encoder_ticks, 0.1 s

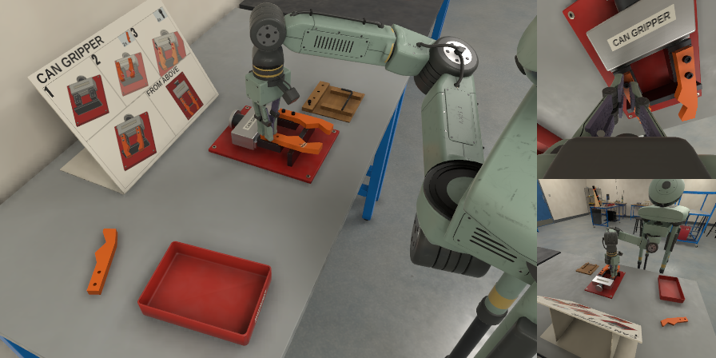R joints 68 104 -74 104 108 -101 52, 679 -106 82, 0 0 -100, -20 -98 0, 9. Torso joints 591. Base. Camera 185 507 712, 45 -55 -71, -79 -62 -2
2817,3228,1207,3234,3271,894,2641,9,591,0,0,2048

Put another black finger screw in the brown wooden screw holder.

2820,3236,1206,3228,3277,893,2288,7,590,0,0,2048
